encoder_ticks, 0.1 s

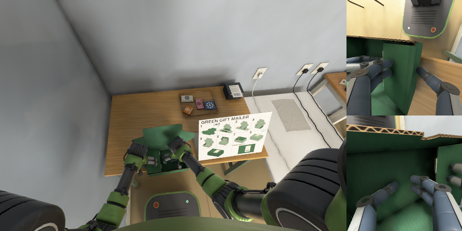R joints -30 -2 74 -9 -78 -62, 365 -6 28, -5 48 -87, -4 87 49, 25, tips 0 -21 145, 12 21 146, -12 21 147. L joints -18 -13 92 -14 -87 -69, 340 106 68, -2 -41 -91, -4 91 -41, 50, tips 0 34 145, 12 -32 146, -12 -34 146. Torso joints 833. Base. Camera 95 -6 1023, 51 -5 -86, -10 -99 0
1710,2027,2887,1942,1157,1348,25,0,-21,145,12,21,146,-12,21,147,1841,1904,3093,1886,1058,1268,50,0,34,145,12,-32,146,-12,-34,146,833,0,0,2048

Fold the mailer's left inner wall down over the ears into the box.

1714,2032,2862,1945,1174,1345,54,0,-51,148,12,20,146,-12,21,147,1771,1910,3071,1815,1034,1359,41,0,30,145,12,-25,146,-12,-30,146,832,0,0,2048
